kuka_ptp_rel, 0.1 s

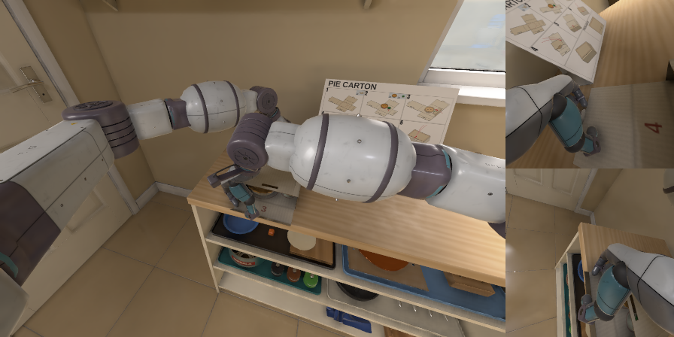R joints 120 11 -89 109 70 -79 37, 566 211 15, -7 -31 -95, 48 82 -30, 32, tips 25 22 136, 24 94 138, 8 55 93. L joints 118 42 -85 78 93 -55 -18, 908 194 5, -1 6 -100, -65 76 5, 32, tips 23 -22 136, 24 -94 137, 8 -55 93. Torso joints 290. Base. Head 25 38. Camera 252 36 452, 71 33 -62, 42 -91 0

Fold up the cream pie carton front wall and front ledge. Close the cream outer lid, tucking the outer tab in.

R: PTP_REL {A1 0.29, A2 -0.43, A3 -0.17, A4 -0.69, A5 0.90, A6 -0.09, A7 -3.62}
R: GRIP(32.4)
R: SET_thumb({thumb_x -0.5, thumb_y 1.7, thumb_z -0.3})
L: PTP_REL {A1 0.02, A2 -0.01, A3 -0.02, A4 0.03, A5 -0.03, A6 -0.01, A7 0.05}
L: GRIP(31.5)
